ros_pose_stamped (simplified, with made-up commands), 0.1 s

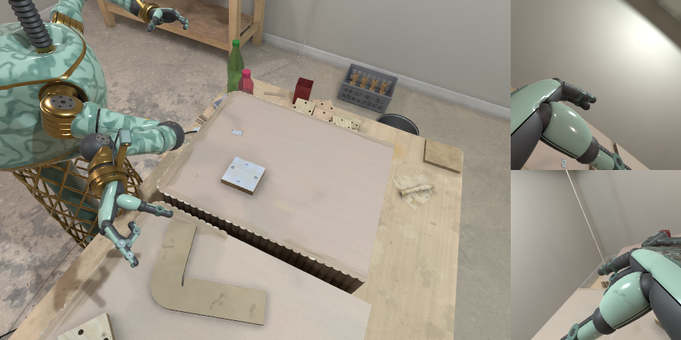R 217 -543 570, 69 -64 -32, -64 -76 13, 61, tips 13 -11 103, 13 89 104, 5 37 63. L 352 91 580, -19 -98 3, -97 18 -14, 81, tips 13 10 103, 18 -89 104, 3 -89 105. Camera 278 -789 1039, 25 55 -80, 94 -33 7
right_pose: {position: {x: 0.2173, y: -0.5430, z: 0.5697}, orientation: {x: 0.775, y: -0.245, z: 0.526, w: 0.249}}
right_gripper: {position: 0.0608}
right_thumb: {thumb_x: 0.0127, thumb_y: -0.0106, thumb_z: 0.1032}
right_index: {index_x: 0.0131, index_y: 0.0888, index_z: 0.1039}
right_middle: {middle_x: 0.0047, middle_y: 0.0367, middle_z: 0.0625}
left_pose: {position: {x: 0.3524, y: 0.0912, z: 0.5802}, orientation: {x: 0.405, y: -0.567, z: 0.496, w: 0.518}}
left_gripper: {position: 0.0806}
left_thumb: {thumb_x: 0.0127, thumb_y: 0.0103, thumb_z: 0.1033}
left_index: {index_x: 0.0178, index_y: -0.0890, index_z: 0.1043}
left_middle: {middle_x: 0.0034, middle_y: -0.0895, middle_z: 0.1053}

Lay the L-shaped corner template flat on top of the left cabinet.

right_pose: {position: {x: 0.2214, y: -0.5530, z: 0.5169}, orientation: {x: 0.816, y: -0.243, z: 0.484, w: 0.201}}
right_thumb: {thumb_x: 0.0126, thumb_y: -0.0103, thumb_z: 0.1033}
right_index: {index_x: 0.0138, index_y: 0.0890, index_z: 0.1043}
right_middle: {middle_x: 0.0047, middle_y: 0.0367, middle_z: 0.0624}
left_pose: {position: {x: 0.3524, y: 0.0913, z: 0.5804}, orientation: {x: 0.405, y: -0.567, z: 0.497, w: 0.517}}
